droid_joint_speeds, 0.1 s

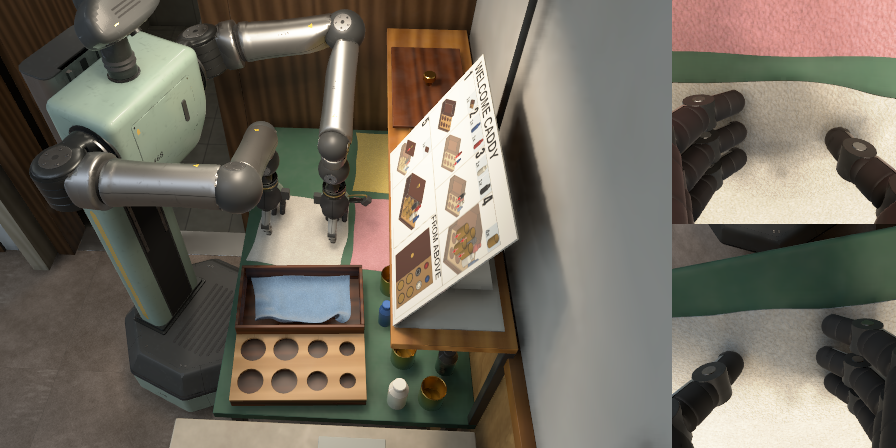R joints 95 -14 -111 106 -66 -1 101, 294 120 818, -1 0 -100, -32 95 1, 50, tips 0 -38 145, 23 34 147, 0 30 147, -23 36 147. L joints 103 32 -125 112 -61 0 -84, 463 175 818, 0 2 -100, 33 -94 -2, 54, tips 0 38 145, 23 -35 147, 0 -34 147, -23 -34 147. Torso joints 706. Base. Camera 908 -696 2065, -28 55 -78, 89 45 0

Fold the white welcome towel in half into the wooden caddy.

[0.00, 0.00, 0.00, 0.00, 0.00, 0.00, 0.00, 0.67, 0.000, 0.014, 0.008, 0.000, 0.000, 0.000, 0.000, -0.013, 0.000, 0.000, -0.014, 0.001, 0.00, 0.00, 0.00, 0.00, 0.00, 0.00, 0.00, 0.71, 0.000, -0.011, 0.001, 0.000, 0.016, 0.001, 0.000, 0.000, 0.000, 0.000, 0.010, 0.000, 0.000, 0.000, 0.000, 0.00]
